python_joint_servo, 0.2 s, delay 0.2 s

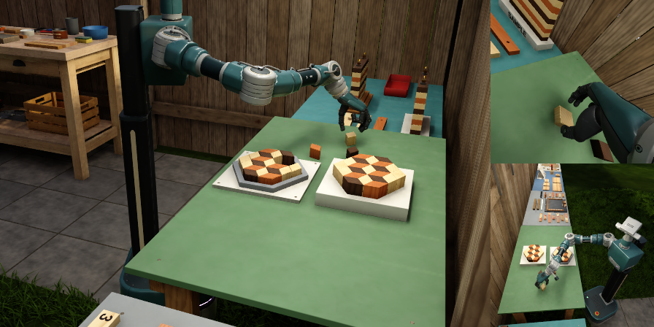R joints 77 36 -83 82 51 -63 53, 689 -125 59, 0 1 -100, 100 -1 0, 48, tips 15 15 125, 24 78 125, 6 79 126, -10 40 66, -21 39 59. Torso joints 680. Base. Camera 298 -1746 650, 1 91 -41, 100 0 1
arm.servo_j([1.351, 0.630, -1.447, 1.423, 0.894, -1.102, 0.924])
arm.gripper.move(0.048)
arm.move_thumb(0.015, 0.015, 0.125)
arm.move_index(0.024, 0.078, 0.125)
arm.move_middle(0.006, 0.079, 0.126)
arm.move_ring(-0.010, 0.040, 0.066)
arm.move_little(-0.021, 0.039, 0.059)
torso.move(0.680)
base.move(0.000, 0.000, 0.000)

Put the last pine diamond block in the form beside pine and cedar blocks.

arm.servo_j([1.337, 0.629, -1.448, 1.421, 0.880, -1.090, 0.932])
arm.gripper.move(0.035)
arm.move_thumb(0.015, 0.024, 0.125)
arm.move_index(0.024, 0.070, 0.125)
arm.move_middle(0.006, 0.070, 0.126)
